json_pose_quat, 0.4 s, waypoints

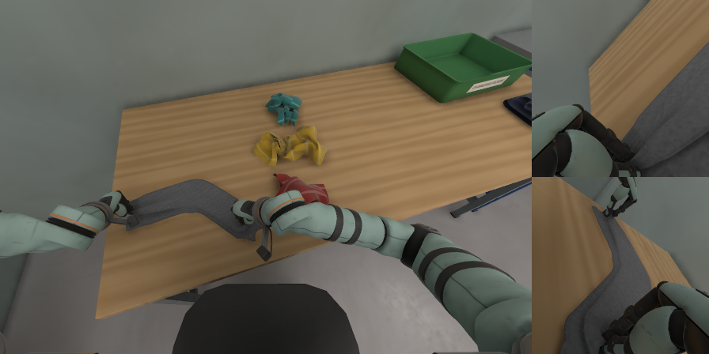R 346 59 19, 5 7 -100, 54 84 9, 0, tips 11 34 105, 18 40 105, 2 41 105. L 372 379 20, 7 4 -100, -91 -40 -8, 0, tips 13 -30 106, 18 -42 105, 5 -42 106. Base. Head 0 48. Camera 145 1 537, 55 0 -83, 0 -100 0
{"right": {"position": [0.346, 0.059, 0.019], "rotation": [0.014, 0.284, 0.958, 0.040], "gripper": 0.000, "thumb": [0.011, 0.034, 0.105], "index": [0.018, 0.040, 0.105], "middle": [0.002, 0.041, 0.105]}, "left": {"position": [0.372, 0.379, 0.020], "rotation": [0.036, -0.835, 0.548, -0.020], "gripper": 0.000, "thumb": [0.013, -0.030, 0.106], "index": [0.018, -0.042, 0.105], "middle": [0.005, -0.042, 0.106]}, "base": [0.000, 0.000, 0.000], "head": [-0.001, 0.839]}

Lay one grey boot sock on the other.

{"right": {"position": [0.342, 0.056, 0.023], "rotation": [0.013, 0.284, 0.958, 0.042], "thumb": [0.016, 0.059, 0.094], "index": [0.015, 0.025, 0.097], "middle": [0.004, 0.034, 0.101]}, "left": {"position": [0.367, 0.377, 0.023], "thumb": [0.015, -0.057, 0.094], "index": [0.016, -0.026, 0.098], "middle": [0.004, -0.033, 0.101]}, "head": [-0.002, 0.839]}
